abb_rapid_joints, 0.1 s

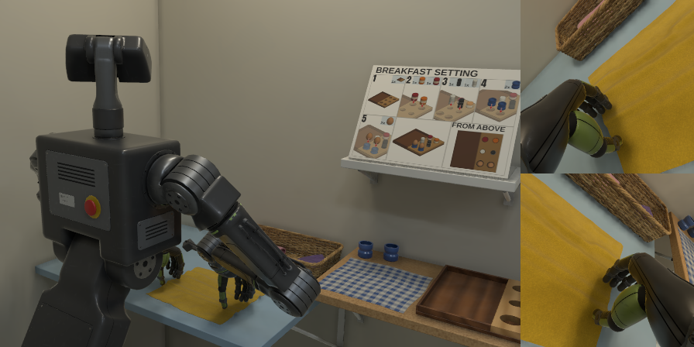R joints 29 36 -75 123 1 -88 79, 353 -91 32, 0 1 -100, 100 -3 0, 45, tips 15 16 124, 21 77 125, 4 77 125, -13 77 122, -27 79 109. L joints 42 50 -88 126 6 -76 85, 359 151 32, 0 1 -100, -100 4 0, 45, tips 15 -17 125, 21 -77 125, 4 -77 126, -12 -77 122, -28 -80 109. Torso joints 473. Base. Camera -708 -872 707, 81 53 -23, 55 -83 2
T_ROB_R: MoveAbsJ [29.0,35.6,-74.6,123.3,0.9,-87.8,79.2], vmax, fine, tool0;
T_ROB_R: g_MoveTo 45.5;
T_ROB_R: Set_thumb [14.9,16.5,124.3];
T_ROB_R: Set_index [21.2,76.9,125.2];
T_ROB_R: Set_middle [4.4,77.1,125.2];
T_ROB_R: Set_ring [-12.6,77.0,121.8];
T_ROB_R: Set_little [-27.4,79.5,108.9];
T_ROB_L: MoveAbsJ [42.2,49.7,-88.4,126.1,6.3,-75.7,85.5], vmax, fine, tool0;
T_ROB_L: g_MoveTo 44.9;
T_ROB_L: Set_thumb [15.0,-16.9,124.5];
T_ROB_L: Set_index [21.2,-76.6,125.4];
T_ROB_L: Set_middle [4.4,-76.9,125.7];
T_ROB_L: Set_ring [-12.3,-77.3,121.6];
T_ROB_L: Set_little [-27.8,-79.5,109.4];
Set_torso [472.7];
Set_base [0.0,0.0,0.0];

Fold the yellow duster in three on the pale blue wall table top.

T_ROB_R: MoveAbsJ [28.8,35.8,-74.7,123.2,0.6,-87.5,79.3], vmax, fine, tool0;
T_ROB_R: g_MoveTo 45.6;
T_ROB_R: Set_thumb [14.7,16.0,124.2];
T_ROB_R: Set_little [-27.3,79.6,108.9];
T_ROB_L: MoveAbsJ [41.9,49.7,-88.5,125.7,5.9,-75.2,85.6], vmax, fine, tool0;
T_ROB_L: g_MoveTo 45.3;
T_ROB_L: Set_thumb [15.1,-17.0,124.5];
T_ROB_L: Set_index [21.2,-76.9,125.4];
T_ROB_L: Set_middle [4.3,-77.3,125.7];
T_ROB_L: Set_ring [-12.2,-77.0,121.6];
T_ROB_L: Set_little [-27.6,-79.8,109.3];
